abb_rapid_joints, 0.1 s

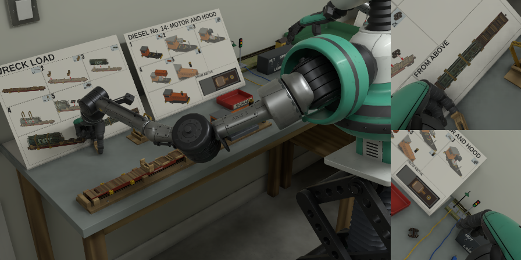R joints 33 63 -10 129 59 -77 26, 488 -245 186, 13 4 -99, 95 27 13, 96, tips 15 -12 123, 21 106 124, 4 106 125, -13 107 122, -28 104 102. L joints 50 50 -20 57 67 -62 -29, 617 501 19, -1 0 -100, -98 20 1, 26, tips 15 -18 124, 15 -74 125, 6 -43 74, -10 -41 66, -21 -39 60. Torso joints 218. Base. Camera -579 1026 786, 70 -52 -50, -61 -79 -2
T_ROB_R: MoveAbsJ [32.7,63.3,-10.3,128.8,59.2,-76.7,26.1], vmax, fine, tool0;
T_ROB_R: g_MoveTo 96.0;
T_ROB_R: Set_thumb [15.1,-12.1,123.0];
T_ROB_R: Set_index [21.1,105.7,124.2];
T_ROB_R: Set_middle [4.0,106.4,125.3];
T_ROB_R: Set_ring [-12.5,106.8,121.6];
T_ROB_R: Set_little [-28.2,104.4,102.2];
T_ROB_L: MoveAbsJ [50.3,49.9,-20.4,56.7,67.1,-62.2,-28.6], vmax, fine, tool0;
T_ROB_L: g_MoveTo 25.9;
T_ROB_L: Set_thumb [14.8,-17.8,124.5];
T_ROB_L: Set_index [15.0,-74.1,125.4];
T_ROB_L: Set_middle [6.1,-43.3,74.1];
T_ROB_L: Set_ring [-9.8,-40.5,65.8];
T_ROB_L: Set_little [-21.0,-39.0,59.7];
Set_torso [218.2];
Set_base [0.0,0.0,0.0];

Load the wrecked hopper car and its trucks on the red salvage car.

T_ROB_R: Set_thumb [14.9,-12.0,123.1];
T_ROB_R: Set_index [21.1,105.6,124.3];
T_ROB_R: Set_middle [3.9,106.3,125.3];
T_ROB_R: Set_ring [-12.6,106.7,121.6];
T_ROB_R: Set_little [-28.2,104.3,102.2];
T_ROB_L: g_MoveTo 9.0;
T_ROB_L: Set_thumb [16.9,-35.8,120.4];
T_ROB_L: Set_index [17.0,-58.1,121.4];
T_ROB_L: Set_middle [6.1,-43.3,71.3];
T_ROB_L: Set_ring [-9.8,-40.5,63.0];
T_ROB_L: Set_little [-21.0,-39.0,56.9];
